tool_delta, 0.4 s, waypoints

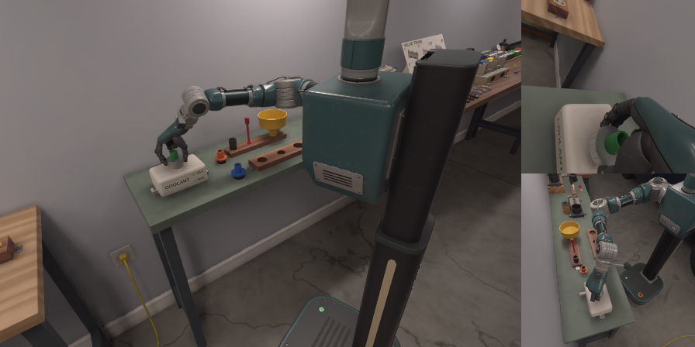R -317 470 843, 0 100 0, -100 0 8, 47, tips 5 15 123, 26 75 125, 8 80 125, -9 40 59, -21 39 53. Base. Camera 1389, -3 54 84, 100 6 0

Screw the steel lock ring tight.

R495502500500499554472t516524496i497490497m497480494r499501497l500501499 B500500501
